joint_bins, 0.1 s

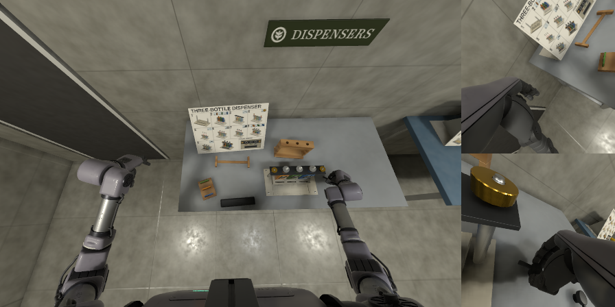R joints -9 31 71 6 -34 47, 381 -579 37, 0 0 -100, 79 -61 0, 19, tips 15 30 124, 22 64 125, 5 64 125, -11 40 63, -27 38 57. L joints -6 35 122 29 -88 -2, 394 405 240, -22 22 -95, -92 26 28, 96, tips 15 12 123, 26 -105 124, 5 -106 125, -16 -106 122, -40 -102 103. Torso joints 729. Base. Camera 216 -1 917, 36 -1 -93, -3 -100 0

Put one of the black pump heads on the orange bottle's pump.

120 137 146 133 117 134 11 128 128 128 128 128 128 128 128 128 128 128 127 128 128 128 128 128 128 128 128 128 255 128 128 128 128 128 128 128 128 128 128 128 128 128 128 128 128 128 128 128
